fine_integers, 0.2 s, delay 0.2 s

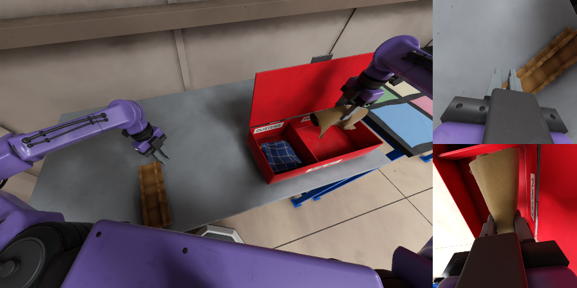R 611 -392 183, 0 0 -100, 90 43 0, 36. L 367 245 88, -14 -31 -94, -92 39 1, 16. Base. Head 9 56. Camera 121 10 600, 55 8 -83, 15 -99 0
61124,-39184,18300,-16721,-26554,-20,3592,36702,24537,8758,15675,-23625,2689,1564,0,0,0,1514,9783

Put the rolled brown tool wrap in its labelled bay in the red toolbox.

61389,-38945,17573,-16830,-26735,-504,3315,36651,24592,8766,15674,-23626,2702,1564,0,0,4,1512,9763
